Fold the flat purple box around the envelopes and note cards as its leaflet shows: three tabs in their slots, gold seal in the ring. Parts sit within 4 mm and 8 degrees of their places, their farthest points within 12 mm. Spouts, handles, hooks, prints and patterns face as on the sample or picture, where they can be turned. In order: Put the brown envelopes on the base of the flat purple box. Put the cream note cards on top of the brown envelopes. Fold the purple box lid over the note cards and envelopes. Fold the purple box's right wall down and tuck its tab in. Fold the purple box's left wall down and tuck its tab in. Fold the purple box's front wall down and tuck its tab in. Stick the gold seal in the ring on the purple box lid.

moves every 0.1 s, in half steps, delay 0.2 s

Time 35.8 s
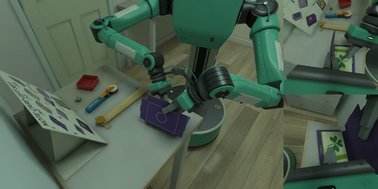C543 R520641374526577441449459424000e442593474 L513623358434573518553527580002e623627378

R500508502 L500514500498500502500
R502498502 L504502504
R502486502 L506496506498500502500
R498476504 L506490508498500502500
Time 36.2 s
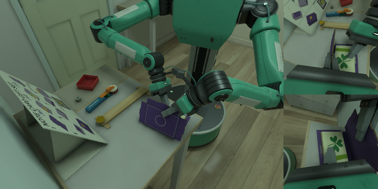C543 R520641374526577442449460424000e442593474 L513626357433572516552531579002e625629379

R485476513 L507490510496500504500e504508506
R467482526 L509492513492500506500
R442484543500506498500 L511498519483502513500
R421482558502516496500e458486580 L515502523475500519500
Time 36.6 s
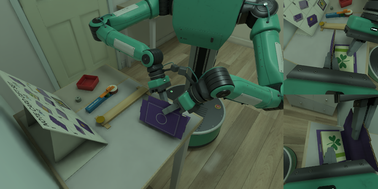C543 R517637376526578443450460423000e441591475 L514624359432572514552534579002e626630379

R416484570505534490500e459486588 L519506527471500522500
R424486568507554486500 L519508527469500522500
R441484549511566483500 L517514525467500522500
R459478524511568481500 L515518523467500524500
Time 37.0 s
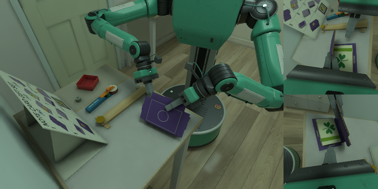C543 R501634388519578440435465433000e433588490 L517625364423564501546554570002e634636383

R474472501511568481500 L515518519467500524500
R485466489511570483500 L515518519469500522500
R491462481511572483500e521482439 L513516517475500519500
R497464478509570482500e526480433 L509512513481500515500e524528533
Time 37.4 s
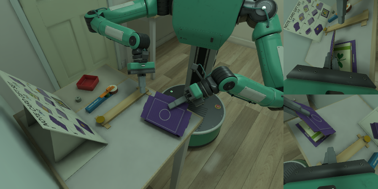C543 R493629392501581442406480471000e431588495 L520628368414549487535577554002e646644390

R503468474509570482500e532484428 Le509516519
R510476470509568482500e540492422 L502500504
R518486465509564482500e544496422 L500498502500500500500
R526496467509558484500e548498424
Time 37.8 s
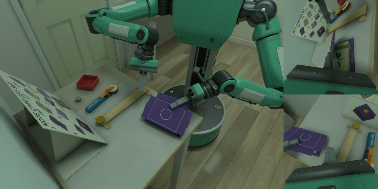C543 R492623388486586451401492514000e436584482 L521631370410540482529585544002e651650397

R523514479507540490500
R517530491502522494500 L502498502
R506536500500510498500
R504530504
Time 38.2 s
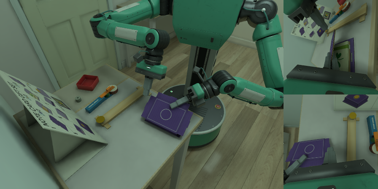C543 R497623381478591465415500553000e445584468 L521631370410540482529585545002e651650397

R502518504
R502504504
hold
hold
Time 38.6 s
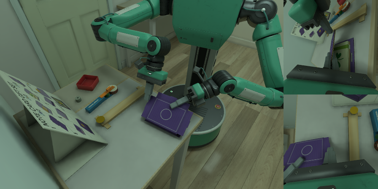C543 R497629381477591465417500555000e446588467 L521631370410540482529585544002e652650397

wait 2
R504504502
R508510502
R508508502500498500500
L500498502500500502537
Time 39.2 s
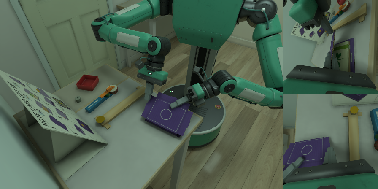C543 R498629381478591465416500555000e446588467 L521631370410540482529585544002e652650397

R502500502
hold
hold
L504496502
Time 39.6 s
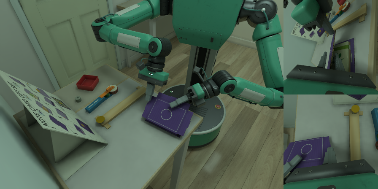C543 R498630381478591465416500554000e446588467 L521631370410540482528585544036e652650397

L522490503
L544482506
L568470510
L581466514502500498500
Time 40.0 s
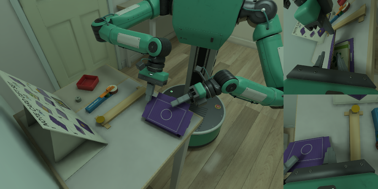C543 R498630381478591465416500554000e446588467 L524630370410539482528585544039e653650397

R504506506 L567474514512492495500
R505514510 L541488512527482489500
R505520512 L517500513547468479500
R503522510 L507506516564456471500
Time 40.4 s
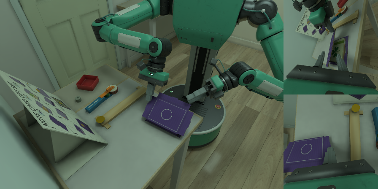C543 R499631382478591465416500554000e446589467 L539624373412543481528581551039e666645398

R505522510 L503510520572450468500
R505522510 L503510522574446466460
R505522510 L503512520570440468500
R504522508 L501514518564432469500e426472464
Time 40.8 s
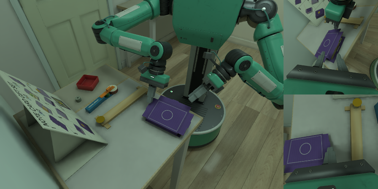C543 R500635384478591465416500554000e446591468 L540626376426565480522550584039e654645393

R504520506 L499516512552424473500e461438446
R502518506 L500516504541416474500e480412433
R502510504 L500520500531412476500e477406439
L498520498523414475500e467412448
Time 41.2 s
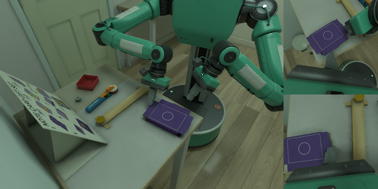C543 R501640385478591465416500554000e446594468 L540629379454588485474503597000e639639385

L498518498517424479500e466420460
R500500502 L498518498513440483500e472432470
L498520498507462488500e485456481
L496520496502480496500e494480492
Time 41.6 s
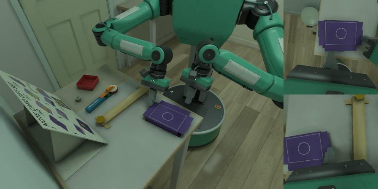C543 R501641385478591465416500554000e446595468 L540634378481596481425498566000e634620374

L498514498e500494498
hold
hold
hold
